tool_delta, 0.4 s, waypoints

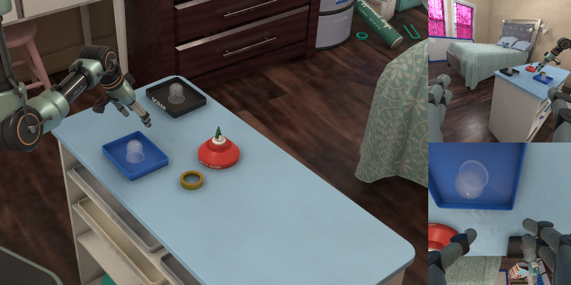R -193 1103 1519, 31 90 29, -68 0 73, 61, tips 0 -40 145, 12 39 146, -12 38 147. L -745 977 1931, 99 7 -13, -12 -9 -99, 126, tips 0 75 145, 12 -74 147, -12 -74 147. Base. Camera 1201, 0 62 79, 100 -1 0

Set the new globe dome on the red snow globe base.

R569463470503501507501t500499500i500501500m500500500 L500500500500500500500 B500500500
